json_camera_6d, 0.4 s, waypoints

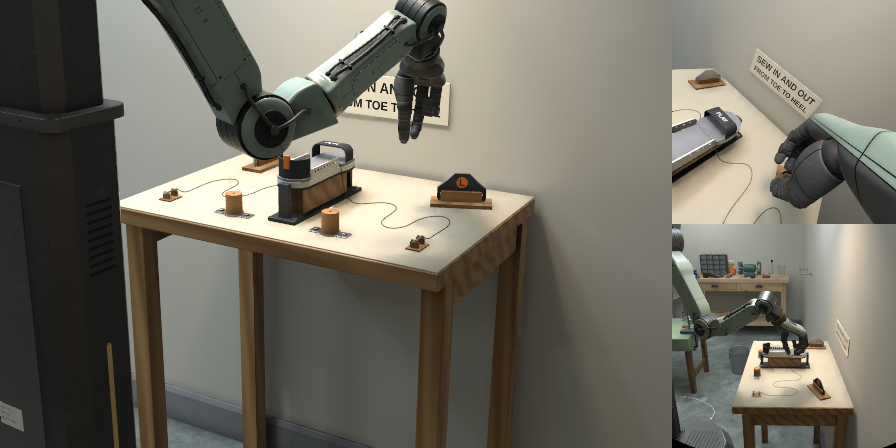R 131 -173 1788, -9 93 34, 27 -31 91, 21, tips 20 36 149, 31 76 150, 8 77 149, -13 49 80. Base. Camera 1380, 1 -95 -33
{"arm": {"position": [0.131, -0.173, 1.788], "rotation": [-0.958, -0.180, 0.223, 0.270, -0.309, 0.912], "gripper": 0.021, "thumb": [0.020, 0.036, 0.149], "index": [0.031, 0.076, 0.150], "middle": [0.008, 0.077, 0.149], "ring": [-0.013, 0.049, 0.080]}, "base": [0.000, 0.000, 0.000]}

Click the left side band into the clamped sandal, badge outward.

{"arm": {"position": [0.242, -0.120, 1.872], "rotation": [-0.983, -0.174, 0.054, 0.113, -0.349, 0.930], "gripper": 0.022, "thumb": [0.020, 0.036, 0.149], "index": [0.031, 0.077, 0.150], "middle": [0.008, 0.076, 0.149], "ring": [-0.013, 0.049, 0.079]}, "base": [0.000, 0.000, 0.000]}
